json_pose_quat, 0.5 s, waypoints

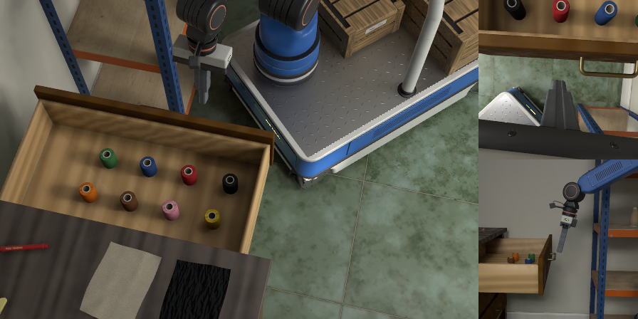R 671 138 720, 17 16 -97, 64 -77 -2, 0. Camera 1030 948 2209, -21 -37 -90, -85 53 -2
{"arm": {"position": [0.671, 0.138, 0.720], "rotation": [0.048, -0.934, -0.339, -0.106], "gripper": 0.000}}

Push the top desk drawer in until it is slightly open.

{"arm": {"position": [0.759, 0.073, 0.707], "rotation": [0.048, -0.915, -0.382, -0.120]}}
